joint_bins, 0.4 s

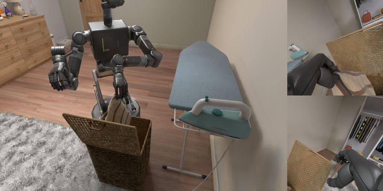R joints 38 23 17 128 23 -95 25, 521 -341 936, 49 16 -86, 83 -39 41, 60, tips 15 9 124, 21 84 126, 4 84 125, -12 85 122, -27 87 109. L joints 81 7 -77 93 22 -81 78, 572 -91 823, 25 -16 -95, -96 7 -27, 0, tips 18 -37 121, 21 -50 125, 4 -41 122, -12 -47 121, -28 -86 110. Torso joints 160. Camera 1347 -260 1400, -74 32 -59, 40 92 0

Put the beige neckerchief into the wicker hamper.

128 128 128 128 128 128 128 160 128 128 128 128 128 128 128 128 128 128 128 128 128 128 128 103 127 105 103 104 161 134 0 128 128 128 128 128 128 128 128 128 128 128 128 128 128 128 128
